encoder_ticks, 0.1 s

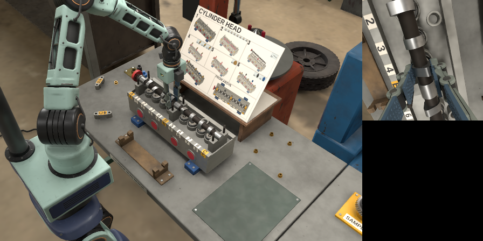R joints -47 41 -50 108 41 51 65, 494 75 175, 0 0 -100, 100 2 0, 29. Torso joints 428. Base. Camera -175 -737 1120, 47 53 -71, 75 -66 0
1508,2519,1475,3279,2519,2624,2784,29,428,0,0,2048

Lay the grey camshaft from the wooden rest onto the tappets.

1504,2514,1471,3283,2516,2624,2786,0,429,0,0,2048
